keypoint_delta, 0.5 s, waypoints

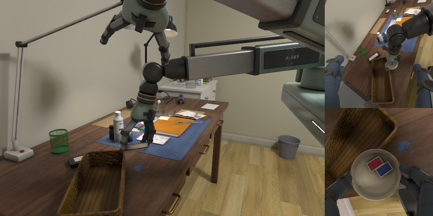R -85 319 680, -23 97 -5, 62 18 77, 84, tips 0 -57 145, 12 46 147, -12 43 147. L -61 9 542, -27 60 75, 92 38 2, 126, tips 0 75 145, 12 -74 147, -12 -74 147. Camera 462, 0 27 96, 100 -1 0

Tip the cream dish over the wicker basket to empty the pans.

R482504507497483483515501409t500517500i500485499m500484498 L500500500
